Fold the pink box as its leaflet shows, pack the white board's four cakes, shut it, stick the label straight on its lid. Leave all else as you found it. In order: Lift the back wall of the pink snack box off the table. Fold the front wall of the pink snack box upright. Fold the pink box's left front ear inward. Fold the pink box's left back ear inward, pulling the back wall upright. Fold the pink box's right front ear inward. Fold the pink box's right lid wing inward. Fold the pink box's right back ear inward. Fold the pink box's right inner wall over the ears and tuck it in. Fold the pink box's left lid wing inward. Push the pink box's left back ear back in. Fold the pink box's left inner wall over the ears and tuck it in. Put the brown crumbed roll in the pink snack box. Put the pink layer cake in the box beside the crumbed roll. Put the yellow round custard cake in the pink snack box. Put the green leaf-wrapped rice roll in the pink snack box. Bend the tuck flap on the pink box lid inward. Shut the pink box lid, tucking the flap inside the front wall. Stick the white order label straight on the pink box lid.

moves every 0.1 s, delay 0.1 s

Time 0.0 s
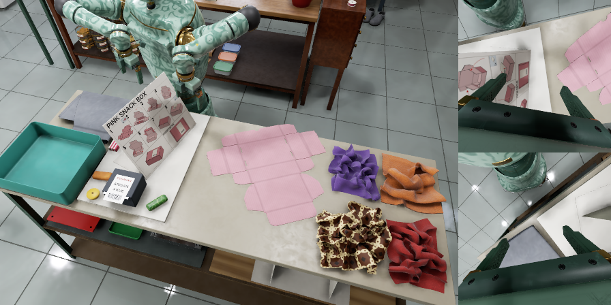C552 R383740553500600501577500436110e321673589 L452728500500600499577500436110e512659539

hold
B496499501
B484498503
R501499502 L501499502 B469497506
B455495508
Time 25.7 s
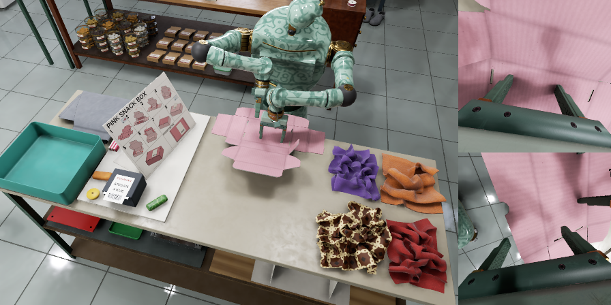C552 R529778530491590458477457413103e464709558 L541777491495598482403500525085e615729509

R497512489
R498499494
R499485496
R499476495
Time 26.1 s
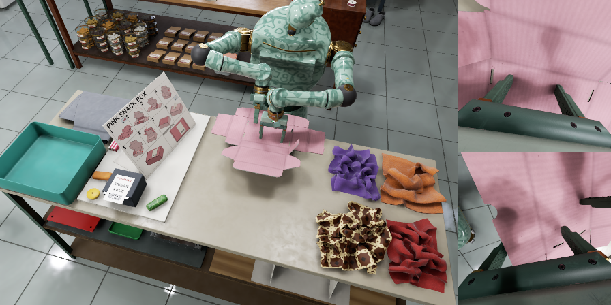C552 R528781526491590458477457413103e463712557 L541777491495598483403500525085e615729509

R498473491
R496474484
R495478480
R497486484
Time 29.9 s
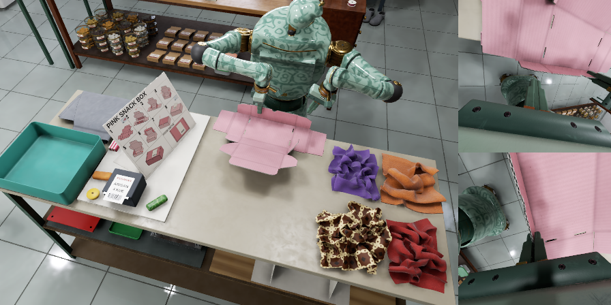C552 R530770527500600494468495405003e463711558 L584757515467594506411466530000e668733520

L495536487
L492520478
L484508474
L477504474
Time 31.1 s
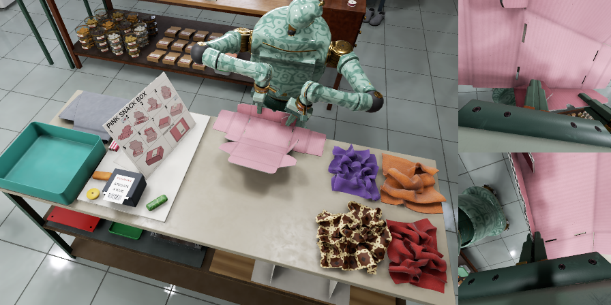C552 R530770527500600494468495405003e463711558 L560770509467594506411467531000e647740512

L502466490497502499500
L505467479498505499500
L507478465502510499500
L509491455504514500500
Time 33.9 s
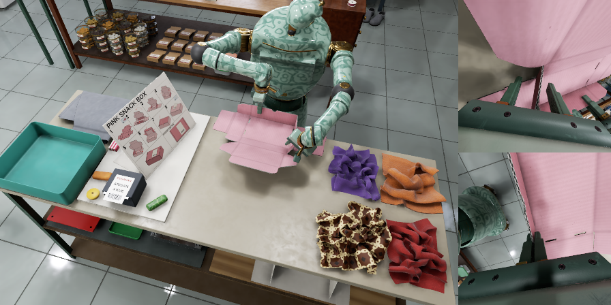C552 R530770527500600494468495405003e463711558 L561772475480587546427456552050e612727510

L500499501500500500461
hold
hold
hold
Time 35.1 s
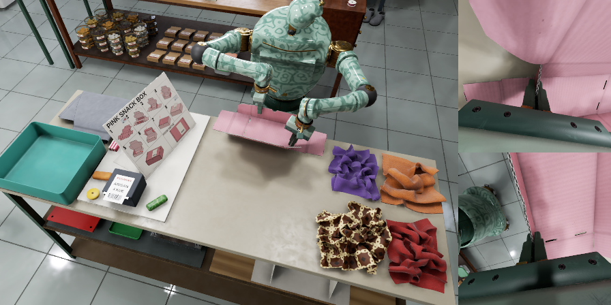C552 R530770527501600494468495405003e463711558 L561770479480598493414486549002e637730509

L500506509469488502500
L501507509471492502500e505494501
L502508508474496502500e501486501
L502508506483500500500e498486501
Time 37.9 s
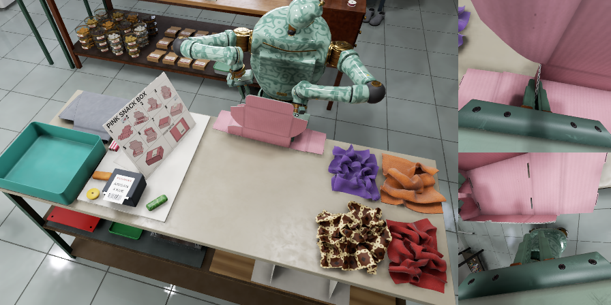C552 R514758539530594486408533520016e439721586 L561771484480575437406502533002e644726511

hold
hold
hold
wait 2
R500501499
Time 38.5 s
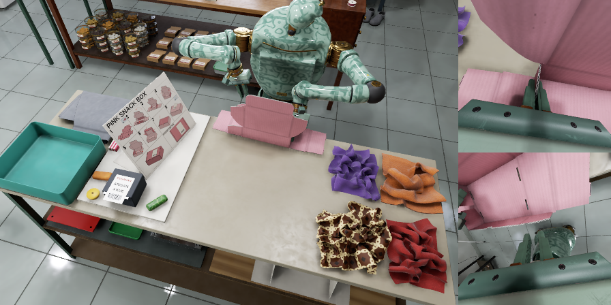C552 R513758540531594484411535529016e437722589 L561771484480575437406502533002e644726511

hold
hold
R500502499
R500513498
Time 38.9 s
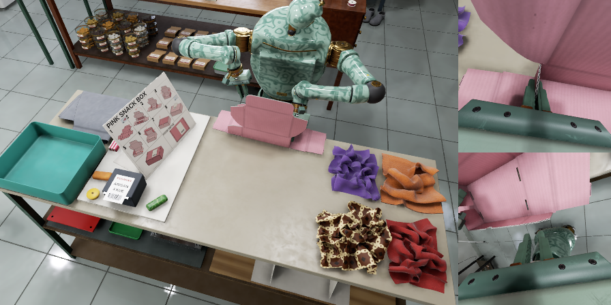C552 R513758539531594484411535529016e437722589 L561771484480575437406502533002e644726511

R500524497 Le494495499
R500529496
R498527493 L501510499e494492500
R494519484 Le493493500
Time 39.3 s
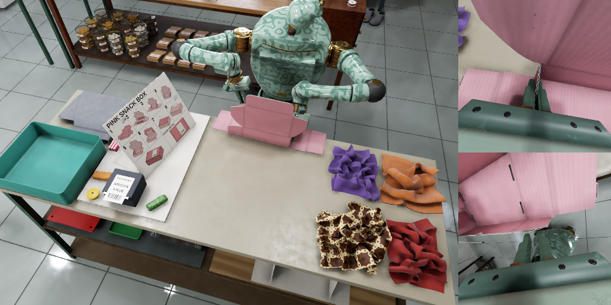C552 R513768538531594484411535529016e437726588 L561771484480575437406502533002e644724511

R491510475
R495504467
R502501463 L501511499496500497500
R515500468
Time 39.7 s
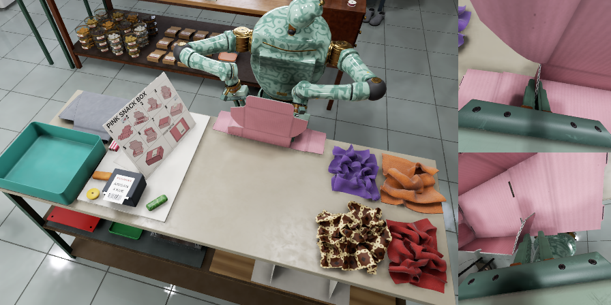C552 R511772527532594484411535529015e439728585 L562771484480576438405502532002e644722511

R525500476e519495469
R530500487
R530500497
R527500504
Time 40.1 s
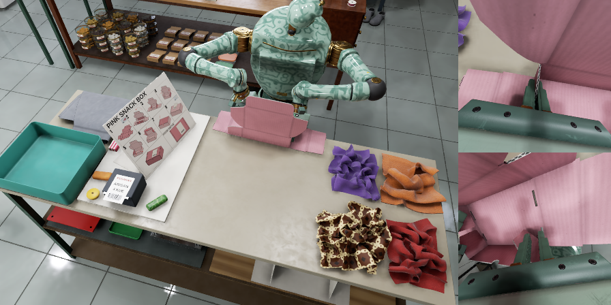C552 R521772519531594484411535529015e446727572 L562771484480576438405502532003e644722511

R521498506
R512488505
R502476502
R492466499497498501500
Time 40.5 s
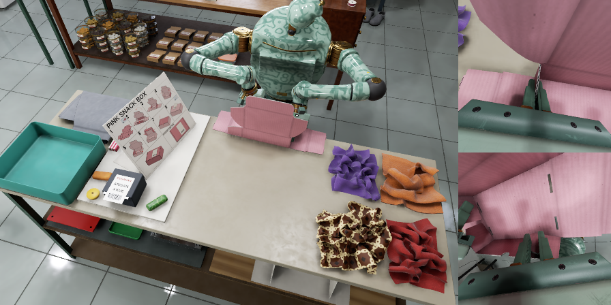C552 R528768521531594483411535529016e450726567 L562771484480576438405502533003e644722511

R484463496492495503500
R476472494485490505500
R469482492478486507500
R465488491474484509500
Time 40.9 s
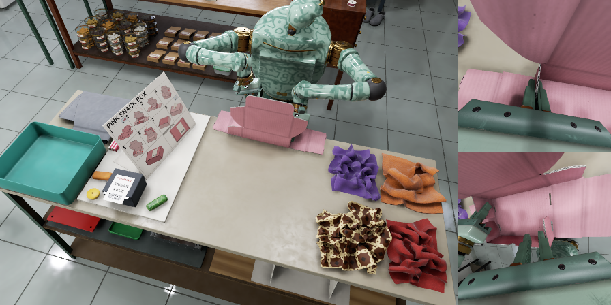C552 R521755519528591471407533514016e447719572 L562771484480575437406502533002e644722511

R464488491473484510500
R465488491473484510500
R465489491472483510500
R466489492472483509500
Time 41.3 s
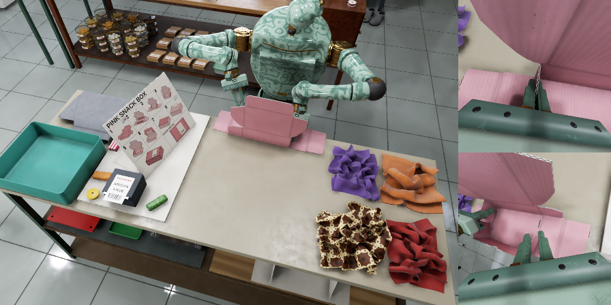C552 R506750515527578443404518480016e437722589 L562771484480576438406502533002e644722511

R468488493474485508500
R479492496484491506500
R492497498494497502500
hold
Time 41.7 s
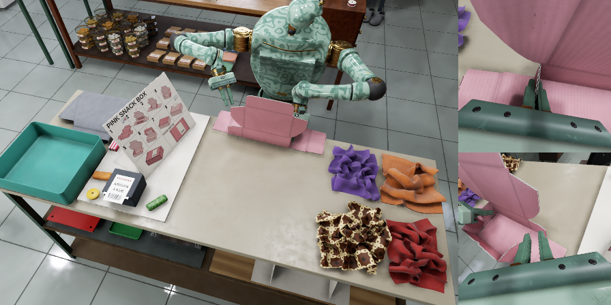C552 R495746514532562428408500460016e432728607 L562771484480575437406502533002e644722511

R500501499500500500500
hold
R499500497499499499500
R492498482494496496500 Le493496499
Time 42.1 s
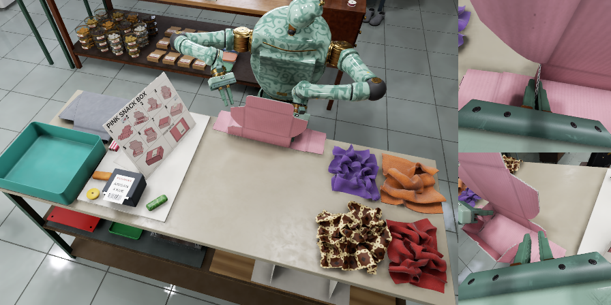C552 R495746513532561427409500459016e432728607 L562771484480575438406502533002e644722511

R484496467489493494500
R486496460488492494500e501506491 Le493494499
R494497459489494495500 L501511499
R506497464493497497500
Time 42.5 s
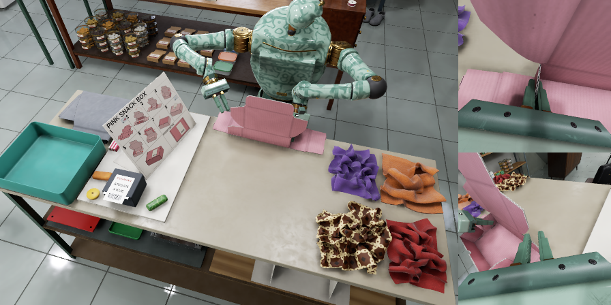C552 R491745500543548423413500451016e432730606 L562771484480576438406502533002e644720511

R514500472
R517500490500500500500
R517500508502501501500
R523500521504503502500
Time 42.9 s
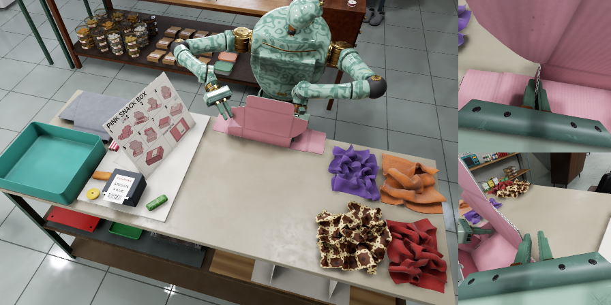C552 R495744492545544423414500450015e434731596 L562772484481576438405503532003e643719511

R532502525507506503500
R538504520511514504500
R538505512513521504500
R538505504514526503500e531467441
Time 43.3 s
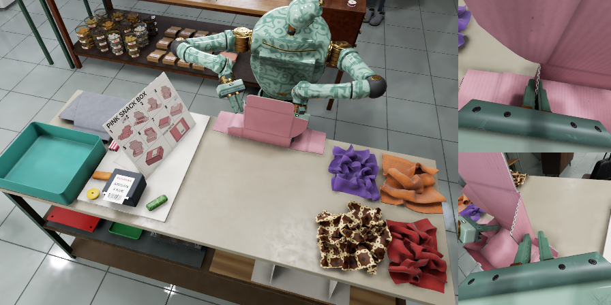C552 R508745501531555423407501463015e435728593 L562772484481576438405503532003e643719511

R533504499514530502500e544459437
R528503492512532502500 Le493498499
R522503485510531501500
R515503484508526500500
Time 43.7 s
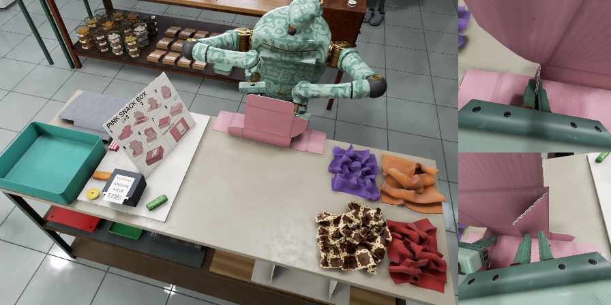C552 R520746499496569428400501506015e452713568 L562772484480576438406502533003e643719511

R508503490505517499500
R500502507501501500500
R491502523498486500500
R479503531495477500500
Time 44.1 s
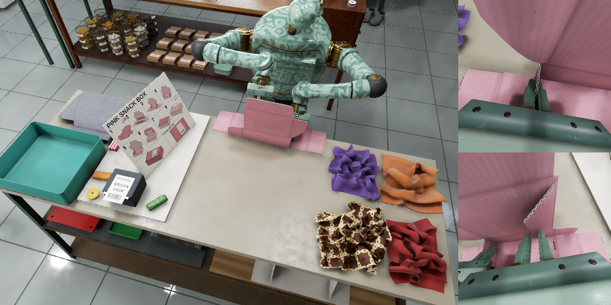C552 R523747499486573433402500520016e463707559 L562772484480576438406502533003e643718511

R468505530494474500500
R463509523492472500500
R462511514491471499500
R463515506490470498500
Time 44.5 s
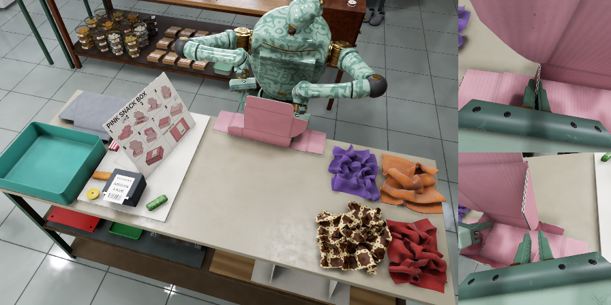C552 R508751511519565426403500476016e437724590 L562772484480576438406502533002e643718511

R465517499491473497500
R466521491493482497500
R467524485496491498500
R468528483
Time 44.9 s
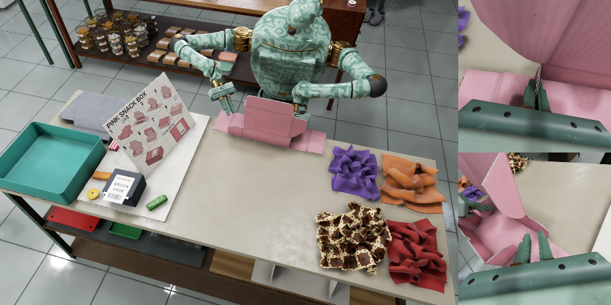C552 R495758509541556428413500451016e432731607 L562771484480576438406502533002e644719512

R471528482
R484526477
R500521472e504504474
R512516470
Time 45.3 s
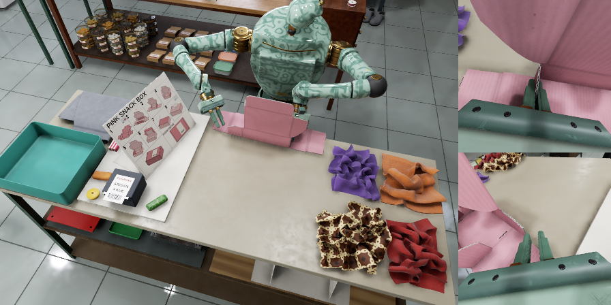C552 R486769500543556429414501449016e432735606 L562771484480576438406502533002e643719511

R517510474
R517505490503500502500
R515501506506501504500
R517498519511502505500
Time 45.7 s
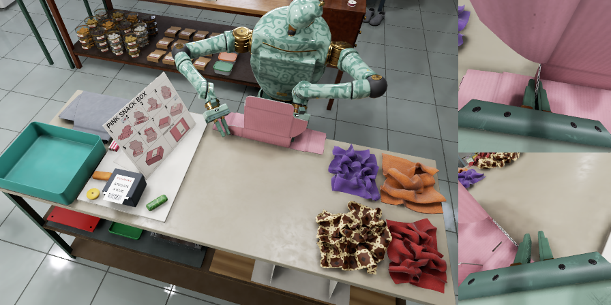C552 R492772493541559430414500449015e435736595 L562772484480576438406502533002e643719511

R520497524514506504500
R519497520515514498500
R517498514514522492500
R515498508514527489500
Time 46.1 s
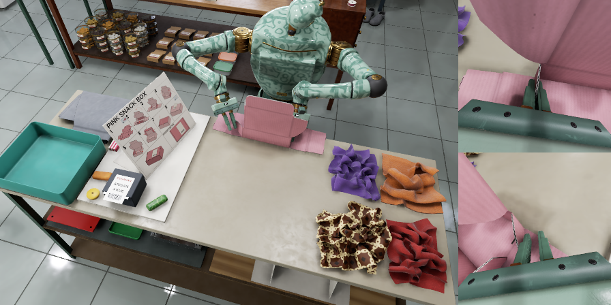C552 R500771501531571438407509463015e436732592 L562771484480575437406502533003e643719511

R515497506513529488500e509492479
R516497506513530487500e511491477
R517498506511529489500e512493475
R521498502507524497500e519489466
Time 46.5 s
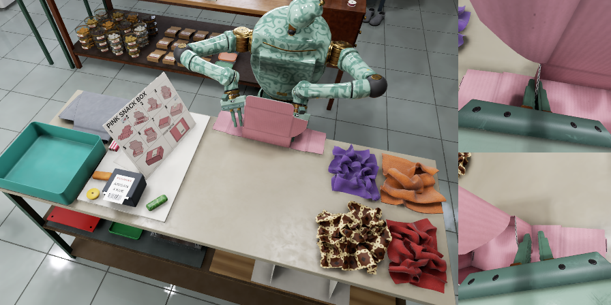C552 R506770505518579441404528508015e439730584 L562771484480575437406502533003e643718511

R525498497502518506500e528482458
R527498488497510516500
R525500479495505522500
R519501477495502520500
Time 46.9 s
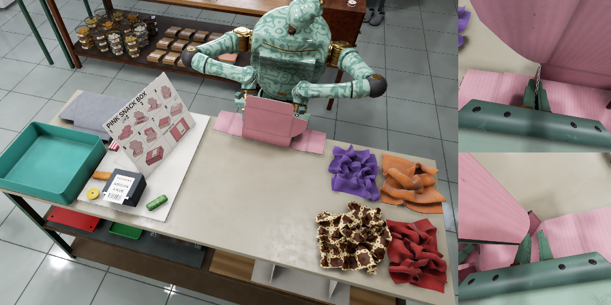C552 R516769502494579439406516530015e450723567 L562771484480575437406502533003e643718511

R512501480496500515500e534480476
R505501488498500508500e520487488
hold
hold
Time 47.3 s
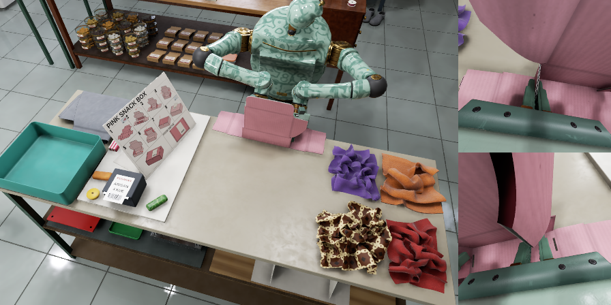C552 R520770495479574436405500531015e465715555 L562772484481576438405502533003e643718511

R500501499
R500498501501499499500
R500484512503499495500
R498469524505499491500
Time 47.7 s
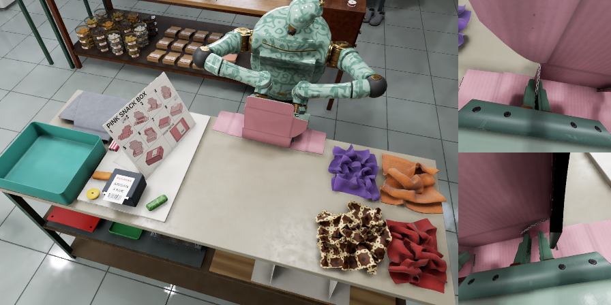C552 R521769496481575437405501530016e465715555 L562772484481576438405502533003e643718511

R489467532505498486500
R478476533504498482500
R466490531503498480500
R459501528503497480500
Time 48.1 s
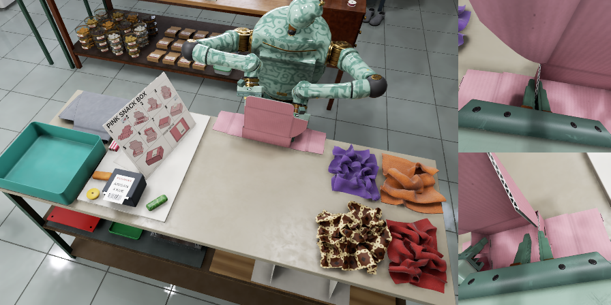C552 R513756511502581441407523528016e446717574 L562772484480576438406502533003e643718511

R455507527502497480500
R455509526502497481500
R454512526503496482500
R455515526505496485500
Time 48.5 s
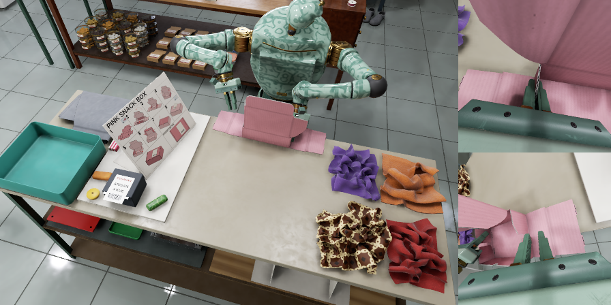C552 R496759521524579444414545526016e434727598 L562772484480576438406502533003e643719511

R457522525508495488500
R460528524510493491500
R464533522510492493500
R470534519509493495500
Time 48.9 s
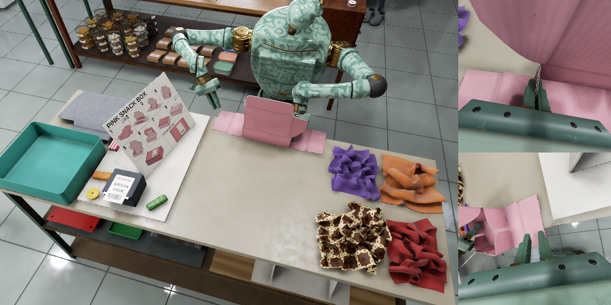C552 R477771533544579457421557524016e432732625 L562772484480576438406502533002e643719511

R486538510507495497500
R503540501
R517537495502499500500
R525530493
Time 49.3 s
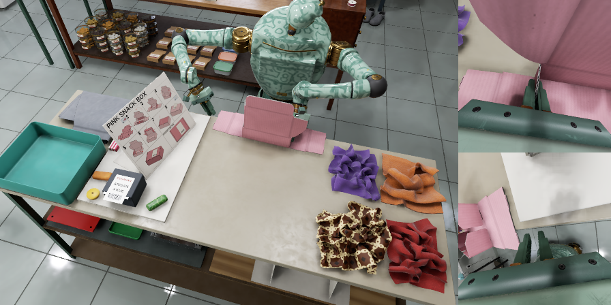C552 R475785535548580464422558524016e432734625 L562772484480576438406502533002e643719511

R524514492500500500500
R519497493e499499489
R513478493e500495490
R509463493e500493492
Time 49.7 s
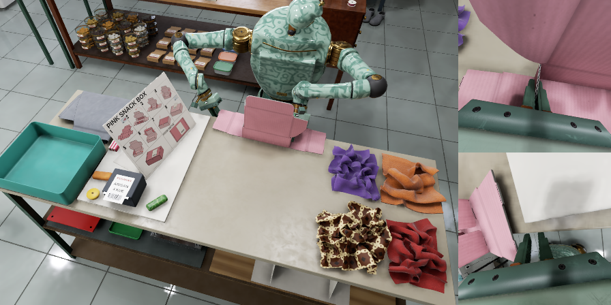C552 R484788532548580465422558524015e432736619 L562772484480576438406502533003e643719511

R510455492e500491489
R514455490
R519457488499501502500
R524460486497503505500
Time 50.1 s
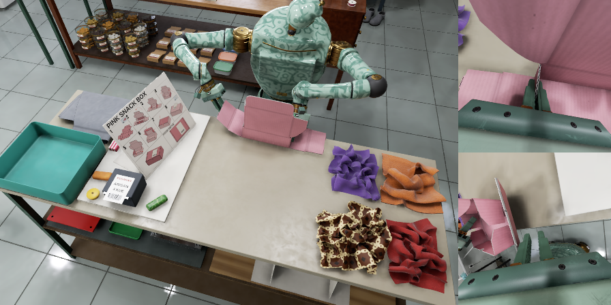C552 R489770529548580464422557524015e431732614 L562772484480576438406502533003e643719511

R528464484495504508500
R531469483494505510500
R535473481494505511500e512477456
R535478482494505511500
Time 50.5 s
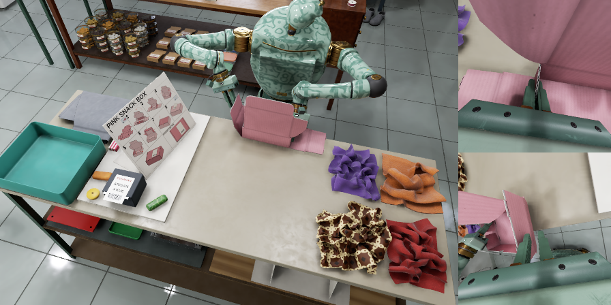C552 R501755522534583456416548526015e433727600 L562772484480576438406502533003e643718511

R523487489496503507500
hold
hold
R499500499500500499500
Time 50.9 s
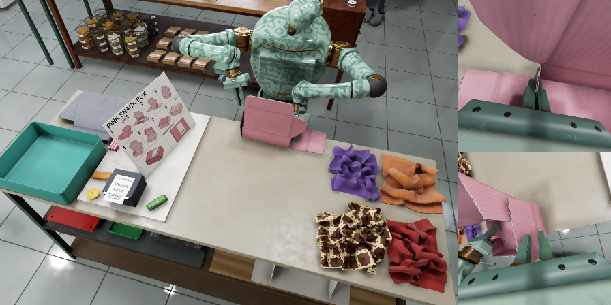C552 R509751518525583451413542527015e438720588 L562772484480576438406502533003e643718511

R500502499500500500540
R502508498499501503540
R506515496499502506540
R513517492501502511521
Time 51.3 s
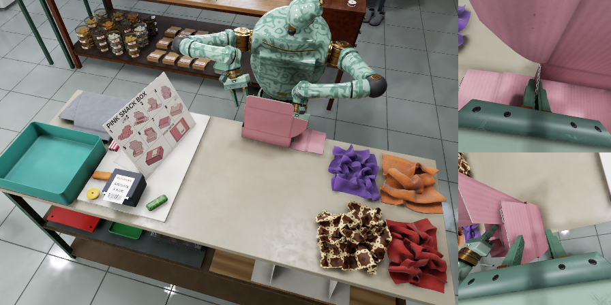C552 R510753518521583449412539527055e439720586 L562772484480576438406502533003e643718511

R519518489505501516500
R517521488506500519500
R512525490506500520500
R503528493506500517500
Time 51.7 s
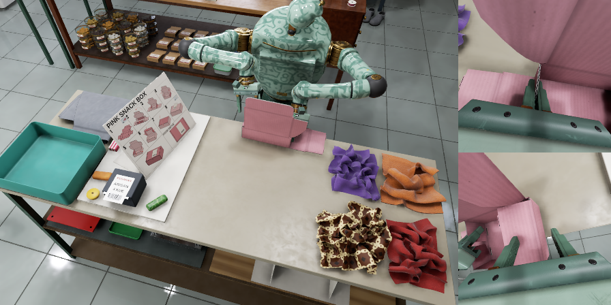C552 R516760514502589454406518529065e448714573 L562772484481576438406502533003e643718511

R497529495505500513500
R495529497503500508500
R496527499
R497517500
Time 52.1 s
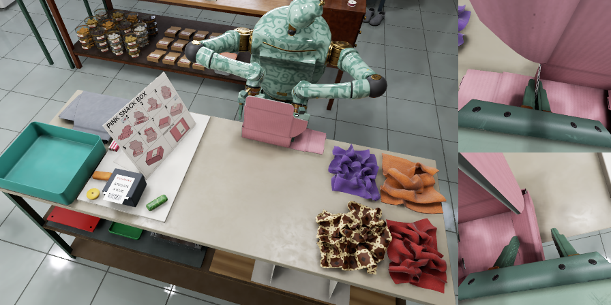C552 R515772513488591459405501530065e456713564 L562772484480576438406502533003e643718511

hold
hold
hold
R500501499500500500460
